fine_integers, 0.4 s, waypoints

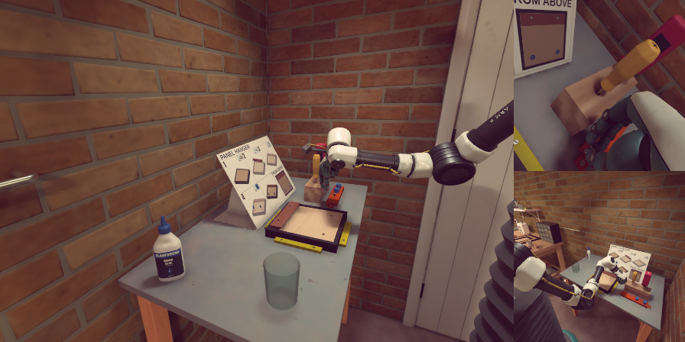R 429 -541 95, 0 0 -100, 5 -100 0, 3, tips 15 39 124, 24 56 125, 6 56 125, -9 41 59, -22 41 54. Base. Camera 578 384 448, 12 -95 -30, -99 -12 -4
42942,-54127,9472,-31391,-787,25,256,1505,3854,12429,2396,5572,12548,627,5649,12490,-949,4103,5940,-2157,4089,5393,0,0,0

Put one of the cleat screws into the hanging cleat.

53896,-42785,9608,-30609,-6928,-49,18,1534,4281,12270,2277,5324,12467,616,5404,12408,-955,4063,5996,-2118,4009,5450,-15,-7,-3
